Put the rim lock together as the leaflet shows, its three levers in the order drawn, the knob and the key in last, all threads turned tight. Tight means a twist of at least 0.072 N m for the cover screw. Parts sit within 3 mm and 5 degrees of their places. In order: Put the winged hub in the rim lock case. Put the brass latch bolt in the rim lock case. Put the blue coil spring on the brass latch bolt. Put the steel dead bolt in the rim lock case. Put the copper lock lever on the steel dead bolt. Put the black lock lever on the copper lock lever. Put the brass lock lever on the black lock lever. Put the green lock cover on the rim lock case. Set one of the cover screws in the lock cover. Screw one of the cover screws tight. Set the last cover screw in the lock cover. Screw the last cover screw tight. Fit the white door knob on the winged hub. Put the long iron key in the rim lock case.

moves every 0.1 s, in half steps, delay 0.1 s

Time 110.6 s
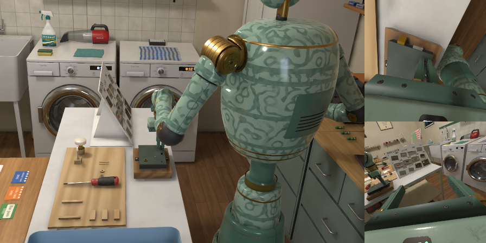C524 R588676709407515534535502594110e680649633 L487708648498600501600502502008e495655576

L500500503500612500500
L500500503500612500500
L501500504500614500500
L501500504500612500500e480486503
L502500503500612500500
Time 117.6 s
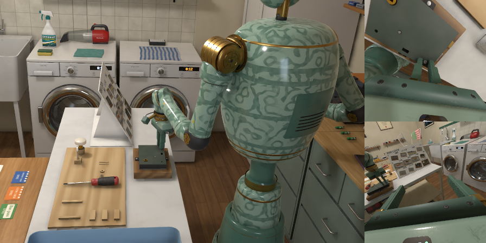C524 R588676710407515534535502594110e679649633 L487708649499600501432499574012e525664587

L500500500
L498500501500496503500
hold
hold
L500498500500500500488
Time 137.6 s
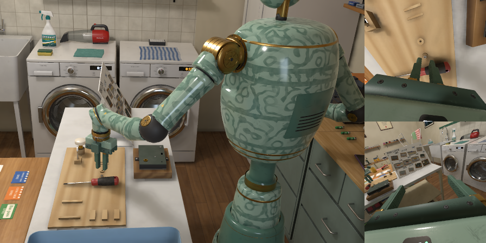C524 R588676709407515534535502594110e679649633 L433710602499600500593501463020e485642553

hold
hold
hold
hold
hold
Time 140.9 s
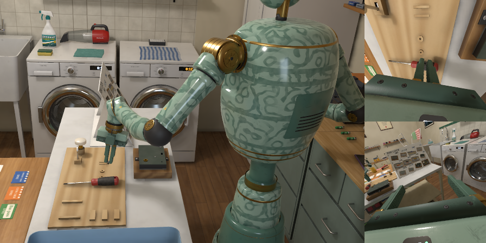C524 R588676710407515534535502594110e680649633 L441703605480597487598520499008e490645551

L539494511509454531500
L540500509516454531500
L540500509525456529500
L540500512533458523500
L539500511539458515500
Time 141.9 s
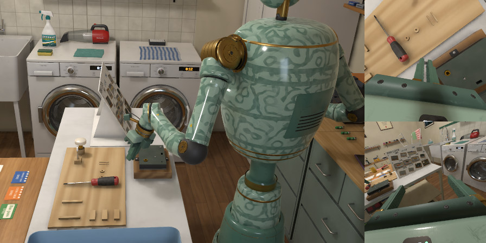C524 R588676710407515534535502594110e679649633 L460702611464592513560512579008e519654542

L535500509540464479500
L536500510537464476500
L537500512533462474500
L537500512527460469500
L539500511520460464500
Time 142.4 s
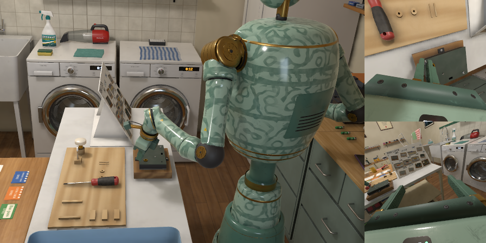C524 R588676709407515534535502594110e679649633 L470702613478592533527474593008e531656542

L537498512511458461500
L537498512502458460500
L537500512492458463500
L539500511484456467500
L537500512476456473500
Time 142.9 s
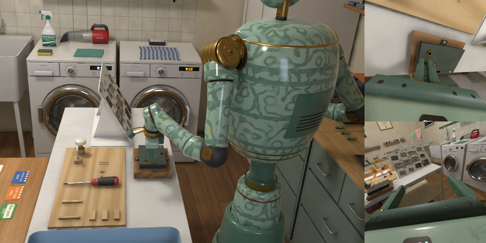C524 R588676709407515534535502594110e679649633 L481702616498597526475475593008e534660551

L534498512473456481500
L534498512470458488500
L533500510470458493500
L529512508476466498500
L520520507484476502500
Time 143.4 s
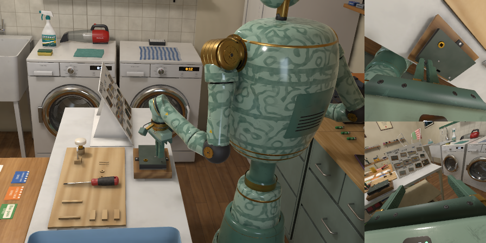C524 R588676710407515534535502594110e679649633 L489703619501600505443497582008e538664566

L510516503490488503500
L503506500496496501500
hold
hold
L500500500500492500500
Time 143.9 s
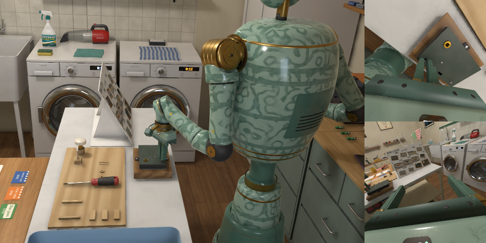C524 R588676710407515534535502594110e679649633 L490705619500600500439500579008e540664568

L499500498500482500500
L499500498500478500500
L499500498500480503500
L500500500500480503500e506500505
L500500500500480500500
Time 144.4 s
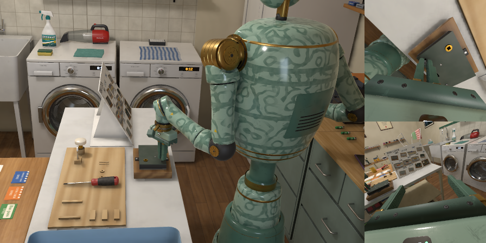C524 R588676710407515534535502594110e679649633 L490706619499600500426499567008e543664570

L498500501500480500500
L500502500501480502500e500500497
L499506498
L499510498500496500500
L500510500
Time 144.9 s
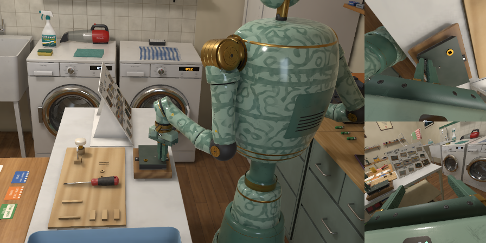C524 R588676709407515534535502594110e680649633 L489707619499600501418499557008e543664570

L500510500
hold
L500502500
hold
hold
L500500500500544500500e468498469
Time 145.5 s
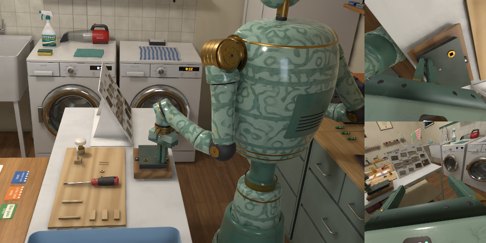C524 R588676709407515534535502594110e680649633 L489708619499600501418499557008e542664569

L500500500500590500500
L499500498500610500500
L499500498500612500500e423482443
L499500498500612500500
L499500498500612500500
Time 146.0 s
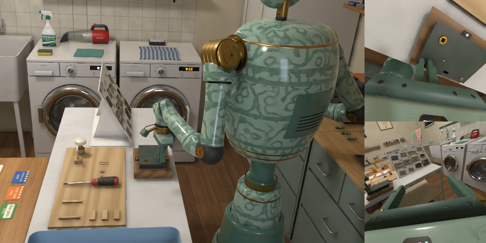C524 R588676710407515534535502594110e680649633 L489708619499600501485499599008e525661555

L499500498500612500500
L499500498498612501500
L499498498498612501500
L498498497498612501500
L498498497499612498500e443472488
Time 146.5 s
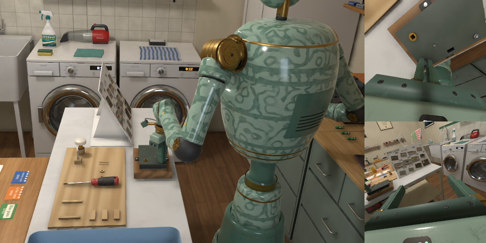C524 R588676710407515534535502594110e679649633 L490708619498600501577501564008e507653548

L498498497497612500500
L498498497498614501500
L498498497500614500500
L498498497500612500500e459472499
L498498497498612501500
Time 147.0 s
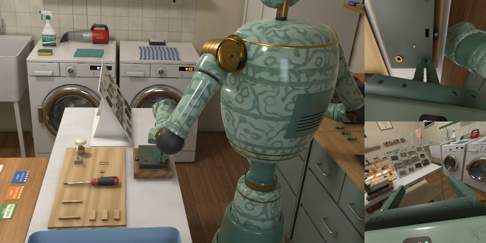C524 R588676710407515534535502594110e680649633 L490708619499600501595501468008e494646546

L498498497498612501500
L496498498498612501500e468478504
L496498498498612501500
L496498498498612501500
L496498498498614501500
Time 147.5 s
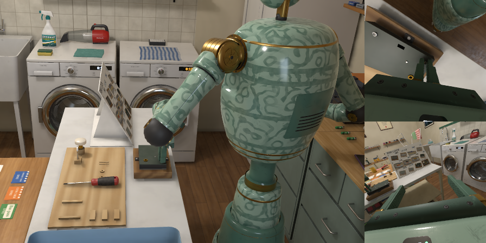C524 R588676710407515534535502594110e680649633 L490708619499600501524501403008e486640547

L496498498498614501500e478482504
L496498498498612501500
L496498498498612501500
L496498498498612501500
L496498498500604500500e485486504
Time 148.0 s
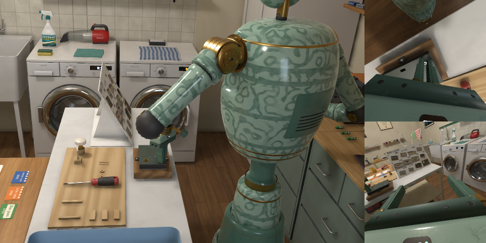C524 R588676710407515534535502594110e679649633 L490708619499600500422499437008e480635549

L496498498500568500500
hold
hold
hold
L496498498498500501508
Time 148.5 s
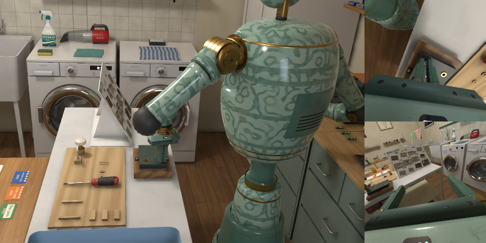C524 R588676710407515534535502594110e680649633 L490708619499600501407500463008e479634549

hold
hold
hold
L500498500501476502500
L500500500501432502500
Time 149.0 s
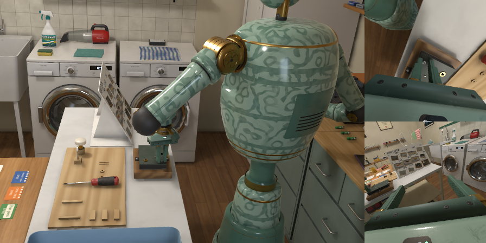C524 R588676710407515534535502594110e679649633 L489708619498600501413499451016e479634549

L503500500500400500500
L503500500500390500500e521518494
L500498500501388502500
L502500499501388502500
L502500499500388500500e526522495
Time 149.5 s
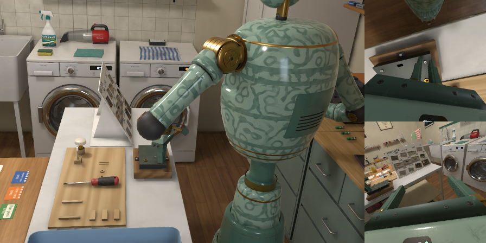C524 R588676709407515534535502594110e679649633 L490708619498600501484500401016e484638548

L501500502500388500500
L501500502500390500500
L501500502501390502500e530524497
L503500500500390500500
L502500499500388500500e537526499
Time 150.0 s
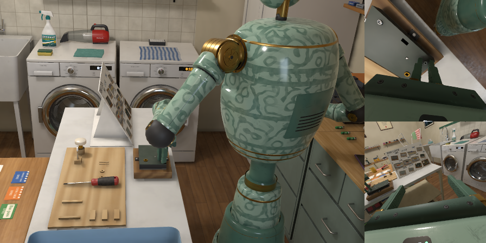C524 R588676709407515534535502594110e680649633 L490708619499600501576501435016e492644546

L500498500498388501500
L502500499498390501500e542528503
L500500500501390502500
L500500500501388502500
L501498502500388500500e553530510
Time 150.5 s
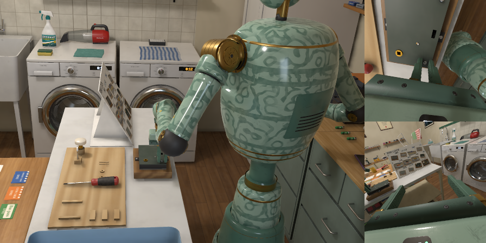C524 R588676709407515534535502594110e680649633 L490708619499600501595501530016e502651547

L501500502500390500500
L500500500500390500500
L500500500498388501500e566528523
L502500499498388501500
L503500500501388502500
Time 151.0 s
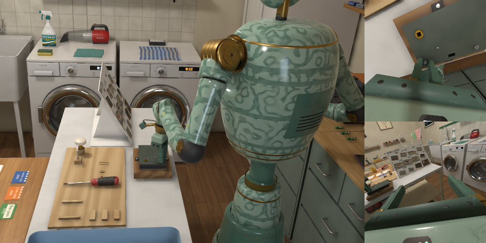C524 R588676709407515534535502594110e679649633 L490708619499600500514500599016e519659552

L501500502501390502500
L501500502500390500500
L501500502500390500500
L501498502498388501500
L500498500498414501496
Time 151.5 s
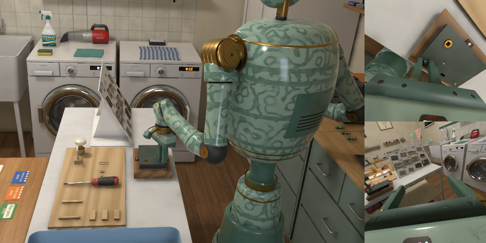C524 R588676709407515534535502594110e679649633 L490708619499600501430499571016e539664565

L500500500498456501500
L498502501
hold
hold
hold
L500500500501502502488
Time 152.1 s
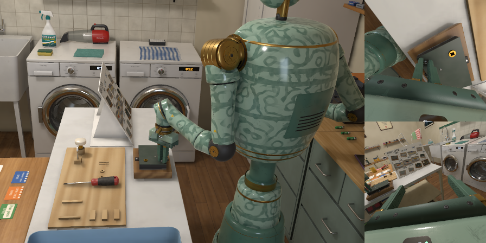C524 R588676709407515534535502594110e679649633 L490708619499600500417499556012e542664569

hold
L500498500500500500500
hold
L502500499500524500500e481500482
L500498497500568500500
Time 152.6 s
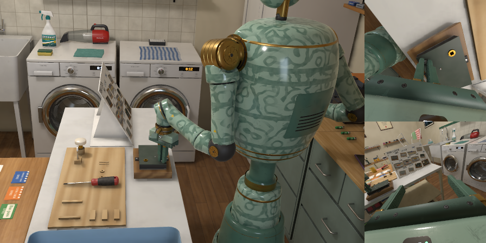C524 R588676710407515534535502594110e679649633 L490709619498600500419499558008e541664567

L500498497499600498500e433492443
L499498498499608498500
L499498498500610500500
L499498498500612500500
L497498500500612500500
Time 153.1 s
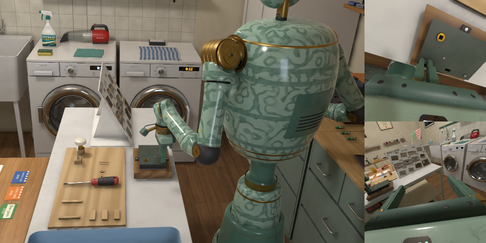C524 R588676709407515534535502594110e680649633 L490709619499600501495499600008e522660553

L497498500500612500500
L498498501500612500500
L498498501500612500500
L497498502500610500500
L498498504500610500500
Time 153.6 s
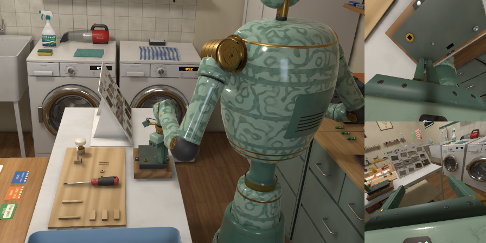C524 R588676709407515534535502594110e680649633 L490709618499600500583501556008e505652547

L500498503500610500500e452474497
L500498503500612500500
L501498504500612500500
L501498504500612500500e463476501
L502498503500612497500
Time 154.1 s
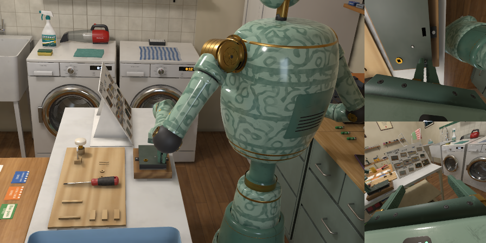C524 R588676709407515534535502594110e680649633 L490709618498600500591502459008e493645547

L502498503500610497500
L502498503499612498500e471480505
L504498502500612500500
L504498502499610498500
L504498502499612498500
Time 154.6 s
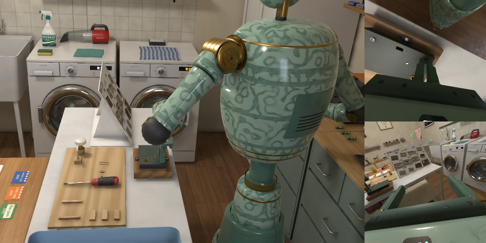C524 R588676710407515534535502594110e680649633 L489709619498600500513501401008e485639548

L504498499500612497500e481482505
L504498499500610497500
L504498499499610498500
L503498498499610498500
L503498498499586498500
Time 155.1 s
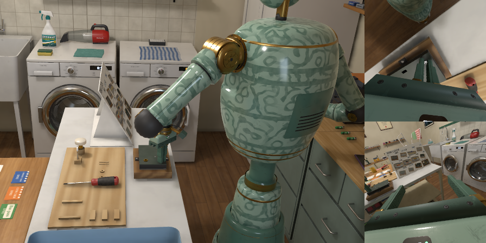C524 R588676710407515534535502594110e679649633 L490709619498600501423499437008e479635550

L502498496497544500500
hold
L502498496500500500500
hold
hold
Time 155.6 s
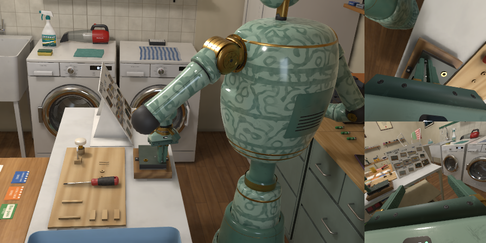C524 R588676710407515534535502594110e679649633 L490709619499600501408499462008e478634550

hold
L502498496497500500510
L502498496497500500508
L500498500500498500500
L500498500
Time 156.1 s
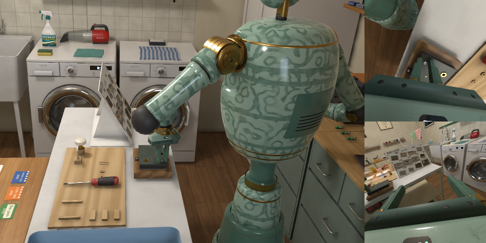C524 R588676709407515534535502594110e679649633 L490709619499600500408499462016e478634550

L500498500500474500500e509508495
L500498500500432500500
L500500500500402500500
L500500500501390502500
L502500499501388502500e522518493
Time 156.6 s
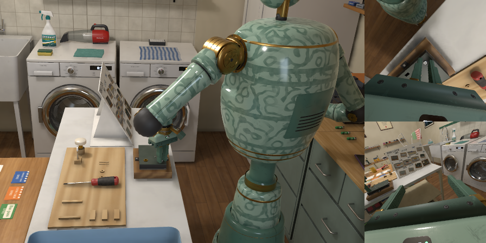C524 R588676709407515534535502594110e679649633 L490708619499600501447500415016e481636549

L500498500500388500500
L500498500500390500500
L500500500500390500500e526522495
L500500500501388502500
L502500499500388500500
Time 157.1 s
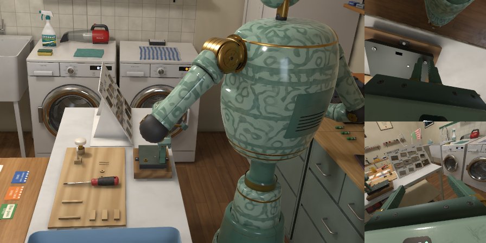C524 R588676710407515534535502594110e680649633 L490708619499600501536501407016e488641547

L502500499498390501500e532524498
L500500500498388501500
L501500502501388502500e540528499
L501500502501388502500
L500500500500388500500
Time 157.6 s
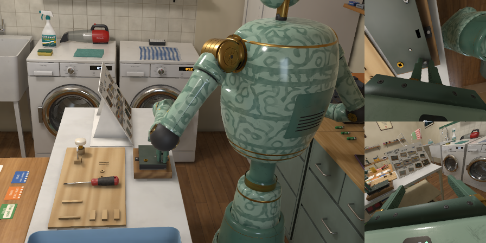C524 R588676710407515534535502594110e680649633 L490708619499600501598502481016e497648546

L500500500500390500500e548528506
L500500500500390500500
L502500499500388500500
L502500499500388500500e559530515
L501500502500390503500
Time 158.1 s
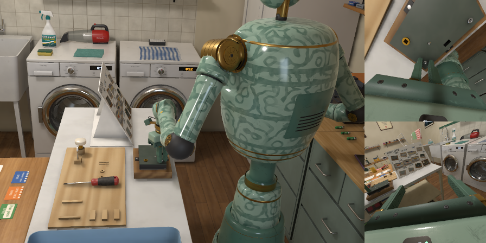C524 R588676709407515534535502594110e680649633 L490708619499600500567500574016e510655549

L501500502500390503500
L501498502500390500500
L500498500500390500500
L500500500500388500500
L501500502501388502500
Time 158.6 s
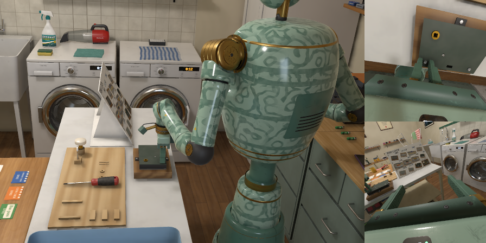C524 R588676709407515534535502594110e680649633 L490708619499600500473499596016e528662557

L501500502500388503500
L501500502498414501496
L501500502500458500500
hold
hold
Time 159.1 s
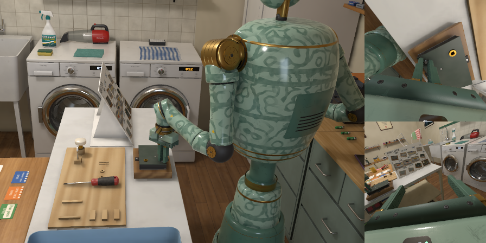C524 R588676710407515534535502594110e680649633 L490708619499600501417499555012e540664566

L500500500
hold
L500500500500500500488
hold
hold
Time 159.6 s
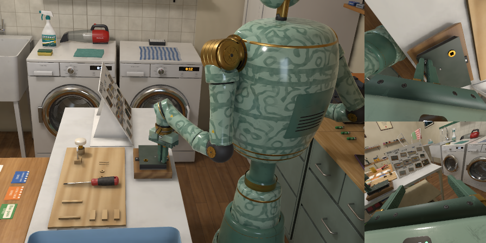C524 R588676710407515534535502594110e680649633 L490708619499600501417499556008e540664566

hold
L502500499498524501500
L499500498498568501500e454494460
L499500498499600498500
L499500498499610498500
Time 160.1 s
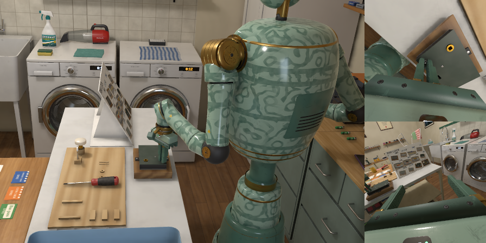C524 R588676709407515534535502594110e680649633 L490708619499600500447499585008e532663560

L499500498500612500500
L497500500500612500500
L497500500500610500500
L497500500500612500500
L497500500500612500500
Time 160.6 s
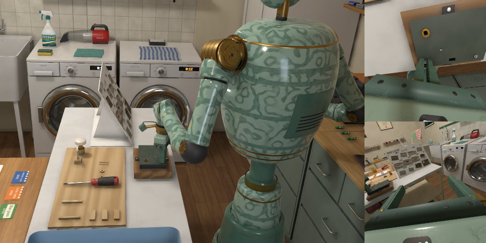C524 R588676709407515534535502594110e680649633 L490708619499600501544500590008e514657549

L497500502500612500500
L497500502498610501500
L497500502500610500500
L498500504500610500500
L500500503500612500500e459476499
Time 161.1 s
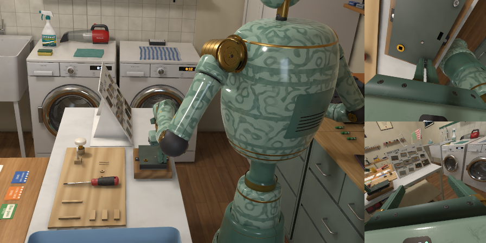C524 R588676709407515534535502594110e680649633 L490709618499600500599501510008e498648546

L500500503500612500500
L500498503500612500500
L501498504499612498500e466478506
L502498503499612498500
L502498503500610500500
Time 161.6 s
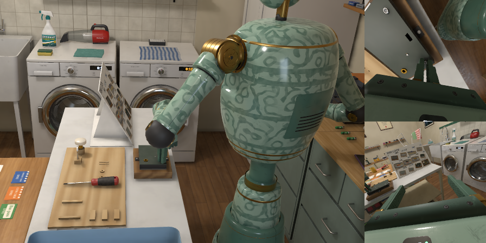C524 R588676709407515534535502594110e680649633 L490709619498600500560501420008e488642547

L502498503502610499500
L503498500500612497500e478482504
L503498500499612498500
L503498500499612498500
L503498500499610498500
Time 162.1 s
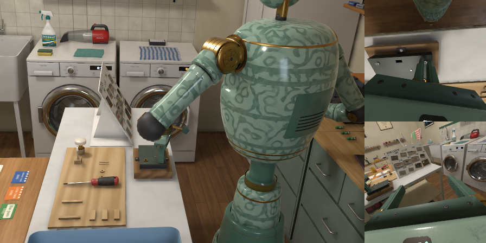C524 R588676710407515534535502594110e680649633 L490709619498600500464500407008e482637549

L502498499499612498500
L502498499499612498500e486486505
L500498497500588500500
L500498497500544500500
hold
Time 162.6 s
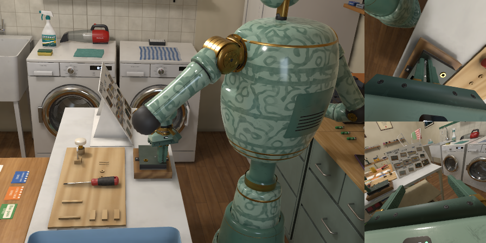C524 R588676710407515534535502594110e679649633 L490709619499600501408499461008e478634550

hold
L500498497498498501510
L500498497498498501508
hold
hold
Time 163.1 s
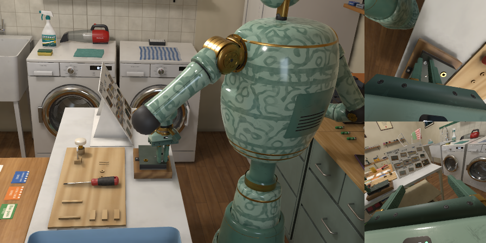C524 R588676709407515534535502594110e679649633 L490708619498600501408499461016e478634550

L500500500500492500500
L500500500500456500500
L502498499500414500500
L502498499500392500500
L500498500501388502500e521518491
